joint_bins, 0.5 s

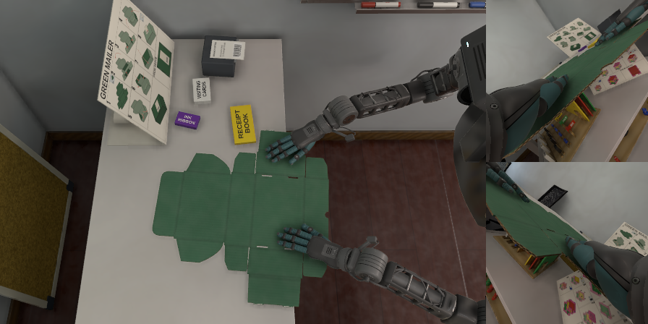R joints -9 27 -12 120 27 -44 -4, 497 -176 733, 34 15 -93, 83 41 37, 30, tips 55 104 74, 26 144 97, 5 153 102, -18 144 98. L joints -13 23 -15 124 17 -46 2, 468 141 733, 33 -15 -93, -85 39 -37, 30, tips 55 -104 75, 27 -143 97, 4 -154 102, -18 -145 98. Torso joints 247. Base. Camera 662 544 2147, 0 -44 -90, -100 0 0

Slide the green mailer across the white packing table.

129 129 129 127 130 128 127 37 128 128 128 129 128 127 128 128 128 128 128 128 122 127 127 133 123 129 130 39 128 128 128 128 128 129 128 128 128 128 129 128 128 128 128 128
